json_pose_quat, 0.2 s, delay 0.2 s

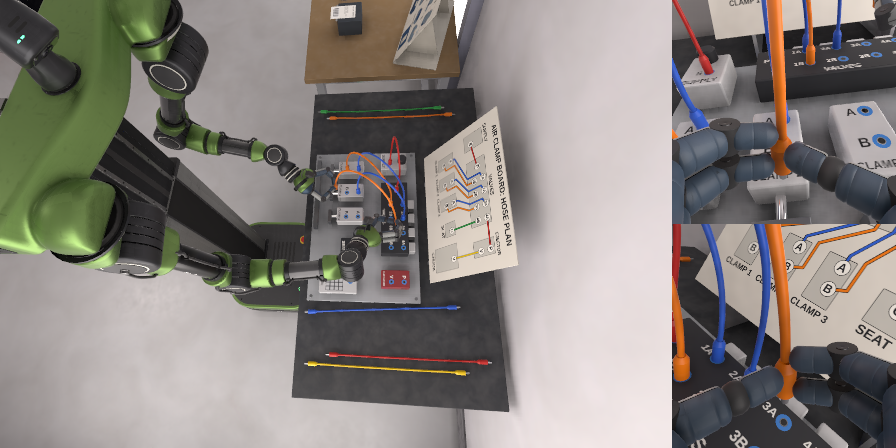R 615 -6 959, 81 53 -25, 58 -71 39, 4, tips 0 -9 128, 12 12 131, -12 12 132. L 405 134 927, 92 -1 -39, -9 -98 -19, 4, tips 0 9 128, 12 -12 131, -12 -13 132. Base. Camera 552 -388 2014, -12 33 -94, 99 5 -11
{"right": {"position": [0.615, -0.006, 0.959], "rotation": [0.051, -0.694, -0.376, -0.612], "gripper": 0.004, "thumb": [0.000, -0.009, 0.128], "index": [0.012, 0.012, 0.131], "middle": [-0.012, 0.012, 0.132]}, "left": {"position": [0.405, 0.134, 0.927], "rotation": [0.054, -0.829, 0.088, -0.550], "gripper": 0.004, "thumb": [0.000, 0.009, 0.128], "index": [0.012, -0.012, 0.131], "middle": [-0.012, -0.013, 0.132]}, "base": [0.000, 0.000, 0.000]}

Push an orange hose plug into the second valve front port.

{"right": {"position": [0.600, 0.030, 0.933], "rotation": [0.145, -0.744, -0.287, -0.585], "gripper": 0.000, "thumb": [0.000, -0.001, 0.123], "index": [0.012, 0.004, 0.126], "middle": [-0.012, 0.002, 0.126]}, "left": {"position": [0.440, 0.132, 0.929], "rotation": [0.045, -0.795, 0.057, -0.602], "gripper": 0.000, "thumb": [0.000, 0.001, 0.124], "index": [0.012, -0.005, 0.127], "middle": [-0.012, -0.003, 0.126]}}
